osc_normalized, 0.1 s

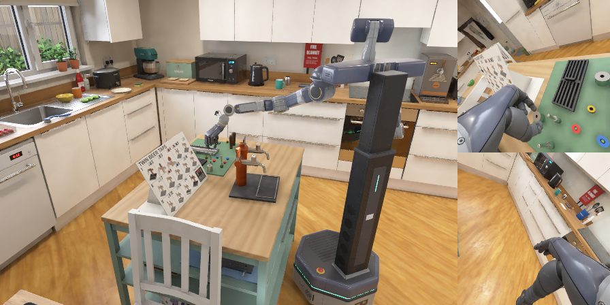R 330 -404 255, 0 0 -100, 100 0 0, 96, tips 15 -12 123, 21 106 124, 4 106 125, -13 107 122, -28 104 102. L 424 685 139, -1 -1 -100, 18 -98 1, 12, tips 15 -27 124, 16 -66 125, 6 -44 75, -10 -40 66, -21 -40 59. Base. Camera -1194 1183 877, 85 -32 -42, -35 -94 0

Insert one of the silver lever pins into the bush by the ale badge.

[0.000, 0.000, 0.000, 0.000, 0.000, 0.000, -1.00, 0.000, 0.000, 0.000, 0.000, 0.000, 0.000, 0.000, 0.000, 0.000, 0.000, 0.000, 0.000, 0.000, 0.000, 0.000, 0.012, 0.011, -0.042, -0.002, -0.002, -0.017, 0.73, 0.000, 0.000, 0.000, 0.000, 0.000, 0.000, 0.000, 0.000, 0.000, 0.000, 0.000, 0.000, 0.000, 0.000, 0.000, 0.000, 0.000, 0.000]
